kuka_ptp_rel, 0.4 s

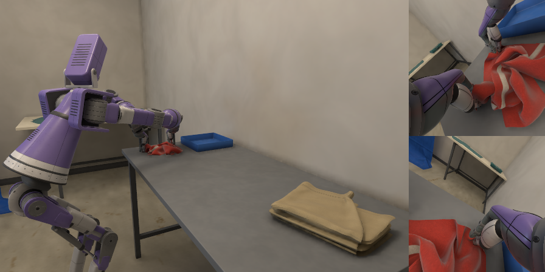R joints 108 5 -82 37 100 -53 -41, 671 39 816, 0 0 -100, 44 90 0, 0, tips 11 41 124, 21 48 125, 10 55 126, -12 47 122. L joints 126 18 -116 113 59 -93 140, 476 57 815, 0 -1 -100, -76 -65 0, 0, tips 13 -44 123, 22 -51 126, 3 -47 126, -12 -47 121. Torso joints 360. Base. Camera -459 -1336 1273, 71 67 -22, 68 -73 -1

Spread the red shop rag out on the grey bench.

R: PTP_REL {A1 2.34, A2 2.98, A3 -0.03, A4 5.32, A5 -1.38, A6 -1.62, A7 4.46}
R: GRIP(0.3)
L: PTP_REL {A1 2.96, A2 2.09, A3 1.81, A4 3.80, A5 0.99, A6 -0.69, A7 -2.97}
